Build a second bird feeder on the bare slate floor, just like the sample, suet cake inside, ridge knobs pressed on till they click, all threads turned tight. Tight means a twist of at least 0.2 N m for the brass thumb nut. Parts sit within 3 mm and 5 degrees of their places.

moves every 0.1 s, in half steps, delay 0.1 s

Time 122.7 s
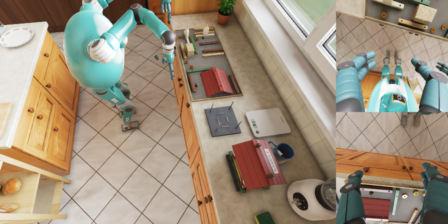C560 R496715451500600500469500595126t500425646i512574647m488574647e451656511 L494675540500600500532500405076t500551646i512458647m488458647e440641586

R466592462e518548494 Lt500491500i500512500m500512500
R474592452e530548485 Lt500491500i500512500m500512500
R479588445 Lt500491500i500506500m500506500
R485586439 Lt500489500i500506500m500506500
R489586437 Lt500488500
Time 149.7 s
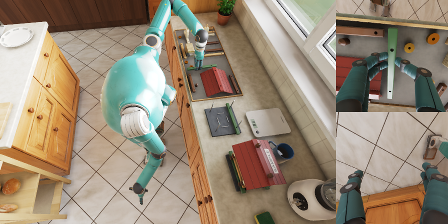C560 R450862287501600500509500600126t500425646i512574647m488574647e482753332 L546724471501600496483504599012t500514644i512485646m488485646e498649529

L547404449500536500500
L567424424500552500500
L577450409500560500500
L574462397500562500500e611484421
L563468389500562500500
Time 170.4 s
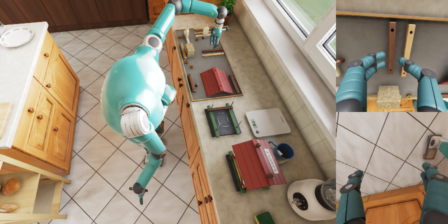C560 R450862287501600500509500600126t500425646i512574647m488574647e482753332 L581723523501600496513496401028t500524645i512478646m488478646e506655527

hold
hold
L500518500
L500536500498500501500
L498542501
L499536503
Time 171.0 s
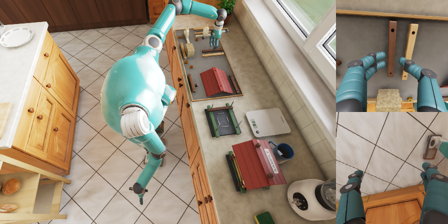C560 R450862287501600500509500600126t500425646i512574647m488574647e482753332 L581728523500600495513495401028t500524645i512478646m488478646e507657527

L500528500
L500520500
L500510500
hold
hold
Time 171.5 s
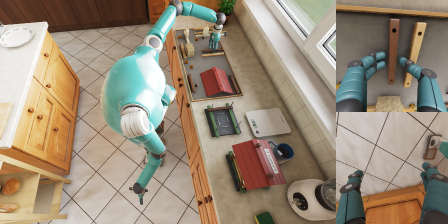C560 R450862287501600500509500600126t500425646i512574647m488574647e482753332 L581734523500600495513495401028t500524645i512478646m488478646e508659527

Lt500497500i500503500m500504500
Lt500496500
Li500504500m500505500
Lt500496500i500504500m500505500
Lt500496500m500505500
Lt500496500i500504500m500505500
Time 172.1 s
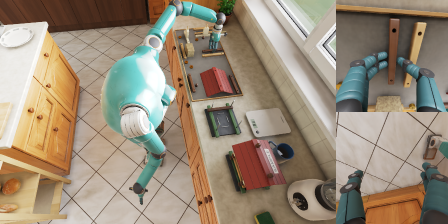C560 R450862287501600500509500600126t500425646i512574647m488574647e482753332 L581734523500600495513495401018t500519645i512482646m488483646e508659527

Lt500499500i500504500m500505500
Lt500501500m500499500
Lt500496499i500502500m500504499
Lt500485495i500508497m500510496
Lt500477489i500515493m500518492
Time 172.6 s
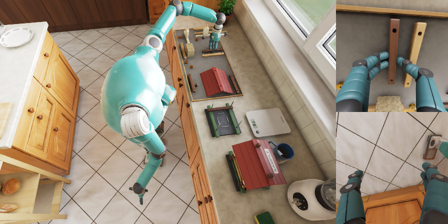C560 R450862287501600500509500600126t500425646i512574647m488574647e482753332 L581734523500600495513495401015t500518645i512485646m488486647e508659527

Lt500476488i500518492m500520491
L500498500t500476488i500519492m500521491
L499482498
L500464493
L498456469
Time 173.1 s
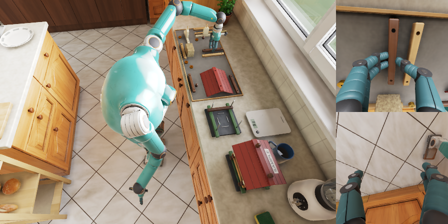C560 R450862287501600500509500600126t500425646i512574647m488574647e482753332 L581731523500600495513495401012t500515645i512486646m488486647e508658527

L495460440
L494472415e504484495
L493488405e514488492
L494498411
L495502429
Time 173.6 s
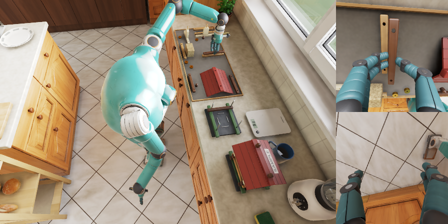C560 R450862287501600500509500600126t500425646i512574647m488574647e482752332 L579724504501600496513496401012t500515645i512486646m488486647e507654527

L497498460
hold
hold
hold
L500500500
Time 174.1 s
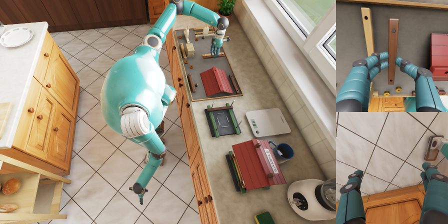C560 R450862287501600500509500600126t500425646i512574647m488574647e482752332 L579724496501600495513495401012t500515645i512486646m488486647e509654526

hold
B505505500
B512513500
B520521499
B524525499
B524526499
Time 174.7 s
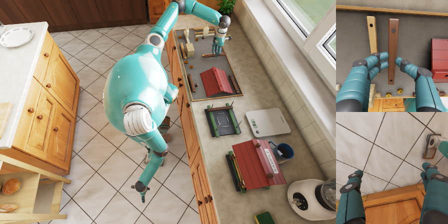C560 R455862292501600500509500600126t500425646i512574647m488574647e487752336 L583723500501600495513495401012t500515645i512486646m488486647e514654530

B520522500
B513514500
hold
hold
hold
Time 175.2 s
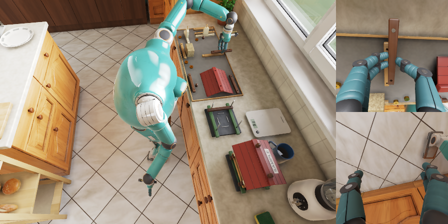C560 R465861301500600500509500600126t500425646i512574647m488574647e497752345 L594724510500600495513495401012t500515645i512486646m488486647e524655539

hold
hold
hold
hold
L500480496
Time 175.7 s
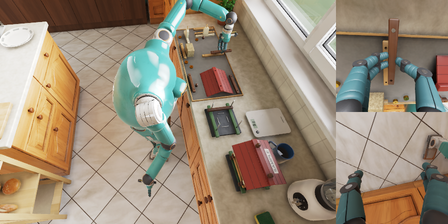C560 R464862300500600500509500600126t500425646i512574647m488574647e496752345 L593724509501600495513495401012t500515645i512486646m488486647e524655539

L500462488
L503452461
L505450432
L506454404503500501500
L506458388
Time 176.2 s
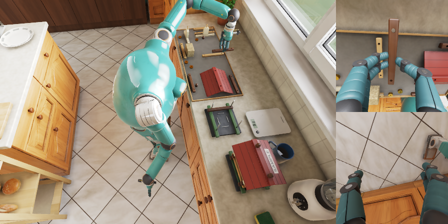C560 R464862300501600500509500600126t500425646i512574647m488574647e496752345 L594714501501600495513495401012t500515645i512486646m488486647e526653537

L507464380503500501500
L504466380t500478489i500519491e565488448
L498470378503500501500e563484442
L493474377e564486435
L490480376501500502500e562490431
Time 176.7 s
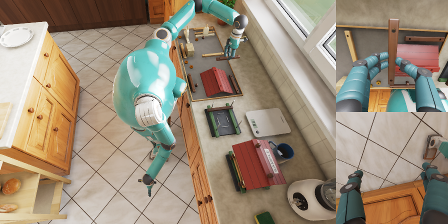C560 R464862300501600500509500600126t500425646i512574647m488574647e496752345 L594704469501600498513498401012t500515645i512486646m488486647e542650524

L488482377501500502500e560490424
L486482376e555488417
L483484376502500499500
L479490378
L478490379503500501500
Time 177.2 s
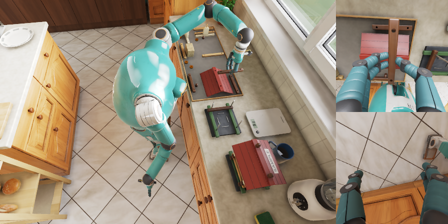C560 R464862300500600500509500600126t500425646i512574647m488574647e497753345 L590699435500600500513500401012t500515645i512486646m488486647e558647502

L478492379
L478496376
L478500376500500500500
L481504377502500499500e507492380
L486508376
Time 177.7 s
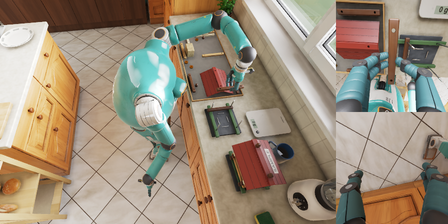C560 R464862300500600500509500600126t500425646i512574647m488574647e497752345 L583698402499600502513502401012t500515645i512486646m488486647e565646473

L488512377502500499500
L490514388
L491512401
L494508422500500500500
L495508445
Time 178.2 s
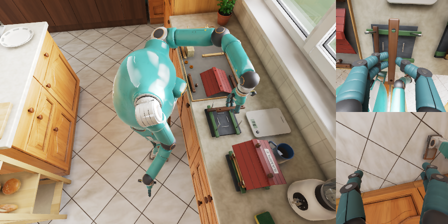C560 R464862300500600500509500600126t500425646i512574647m488574647e496752345 L579701371499600504513504401012t500515645i512486646m488486647e561647441

L499504470
hold
L501500502499500498500
hold
hold
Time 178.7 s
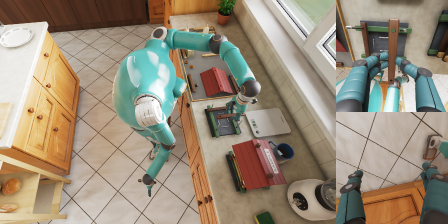C560 R464862300501600500509500600126t500425646i512574647m488574647e496752345 L579702363499600505513505401012t500515645i512486646m488486647e558648432

L504502486497502499500
L505506474496502500500
L505506469496500500500
L505506476496500500500
L502506487
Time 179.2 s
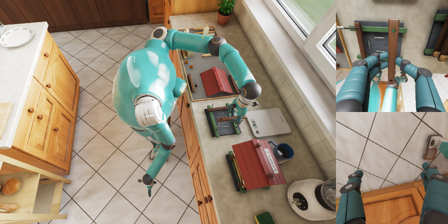C560 R464862300501600500509500600126t500425646i512574647m488574647e496752345 L580703359499600502513502401012t500515645i512486646m488486647e556650428

L501506497
L500506500
L500508500
L500510500
L500510500
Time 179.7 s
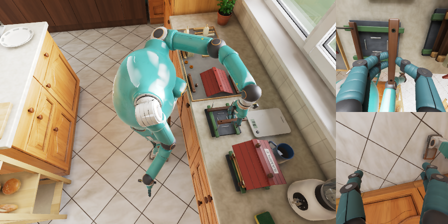C560 R464862300501600500509500600126t500425646i512574647m488574647e496752345 L580705357499600501512501401012t500515645i512486646m488486647e556651427

L500506500
hold
hold
L500520500
L500542500
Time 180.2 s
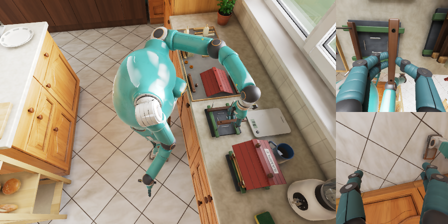C560 R464862300501600500509500600126t500425646i512574647m488574647e496752345 L580706357499600501512501401012t500515645i512486646m488486647e556652427

L498556501
L497558499
L497560499501500502500
L500558500
L500548500
